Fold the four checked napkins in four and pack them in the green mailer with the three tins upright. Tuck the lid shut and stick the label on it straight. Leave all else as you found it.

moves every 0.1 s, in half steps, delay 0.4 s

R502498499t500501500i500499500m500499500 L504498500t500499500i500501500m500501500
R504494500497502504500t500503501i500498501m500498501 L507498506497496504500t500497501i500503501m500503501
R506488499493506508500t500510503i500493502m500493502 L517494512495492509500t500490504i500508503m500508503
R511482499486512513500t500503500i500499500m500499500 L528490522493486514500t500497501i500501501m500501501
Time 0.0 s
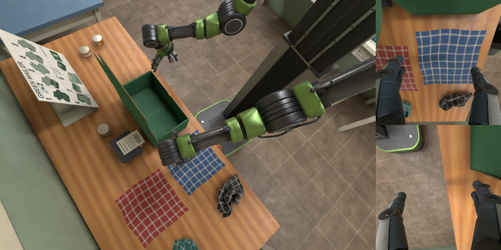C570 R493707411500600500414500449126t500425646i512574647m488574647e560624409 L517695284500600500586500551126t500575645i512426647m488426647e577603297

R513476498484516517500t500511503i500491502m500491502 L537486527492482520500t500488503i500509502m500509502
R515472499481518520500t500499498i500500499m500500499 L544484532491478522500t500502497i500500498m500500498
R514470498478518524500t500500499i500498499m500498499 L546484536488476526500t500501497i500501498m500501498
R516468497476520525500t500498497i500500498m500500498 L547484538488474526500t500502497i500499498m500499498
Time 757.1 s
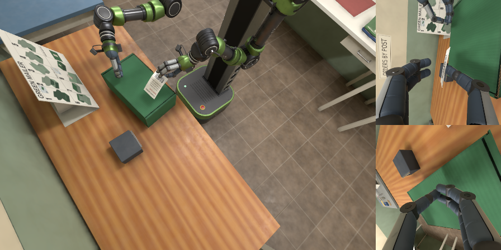C570 R438686376514584447477555581000t500495645i512504646m488504646e496661469 L489666365413536466528592528026t500521643i512478645m488478645e599677408

R503498501 L452514520508496507500
L452514520508496507500
L456516519508498507500
L460514519507498506500
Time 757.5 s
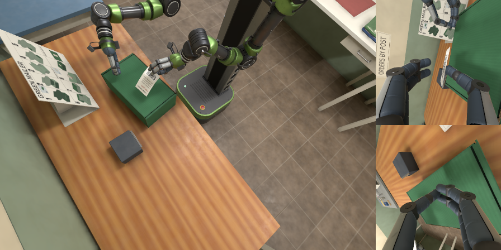C570 R436685378514584447477555581000t500495645i512504646m488504646e495661470 L480668369412534466522591535026t500521643i512478645m488478645e595677408

L467512515506498504500
L473508513504498505500t500499500i500501500m500502500
L484506508t500495499i500505499m500505499
Lt500493498i500507499m500507499
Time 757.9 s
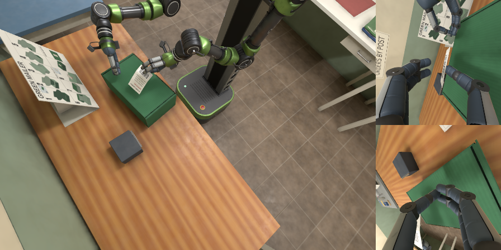C570 R436685378514584447477555581000t500495645i512504646m488504646e495661470 L472671372412532466518590539026t500521643i512478645m488478645e592676407

L499500503t500493498i500507499m500507499
Lt500494499i500506499m500506499
Lt500496500i500505500m500505500
Lt500496500i500504500m500504500
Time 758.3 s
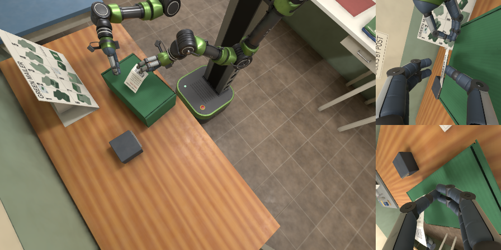C570 R436685378514584447477555581000t500495645i512504646m488504646e495661470 L468672373412532465516590541019t500517642i512481644m488482644e590676407

Lt500497500i500504500m500504500
Lt500496500i500504500m500504500
Li500504500m500504500
Lt500508504i500494503m500494503
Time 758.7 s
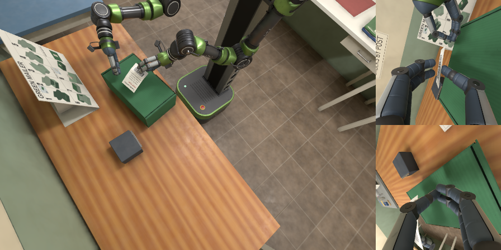C570 R436685378514584447477555581000t500495645i512504646m488504646e495661470 L468672373412531465516590541006t500511641i512488644m488488644e590676407

Lt500511505
Lt500512505
Lt500508503
hold
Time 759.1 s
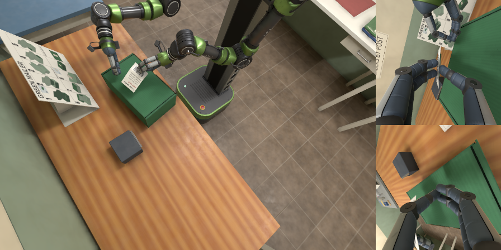C570 R436685378514584447477555581000t500495645i512504646m488504646e495661470 L468672373412531465516590541001t500509642i512490644m488491644e590676407

hold
hold
Lt500499499
Lt500498499
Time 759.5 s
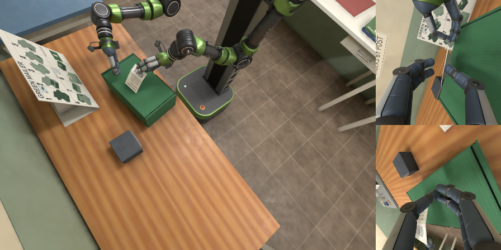C570 R436685378514584447477555581000t500495645i512504646m488504646e495661470 L468672373412531465516590541020t500521647i512484647m488485647e590676407

Lt500497499
Lt500497499
Lt500497499
hold
